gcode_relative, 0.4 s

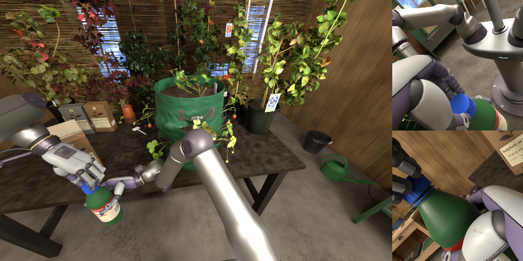R 416 199 137, -68 71 -16, 72 69 -1, 54, tips 17 19 136, 26 90 138, 5 88 138, -16 93 133. L 433 187 251, -2 1 -100, 54 84 0, 30, tips 17 -29 136, 25 -76 138, 5 -76 138, -13 -69 134. Camera 49 -36 660, 74 -33 -59, -41 -91 0

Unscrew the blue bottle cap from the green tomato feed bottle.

T1 G91 G1 X0.6 Y0.8 Z0.9 A0.2 B-0.3 C-2.3 S38.5
T2 G91 G1 X-0.2 Y0.5 Z-0.5 A-0.1 B0.1 C6.6 S15.6
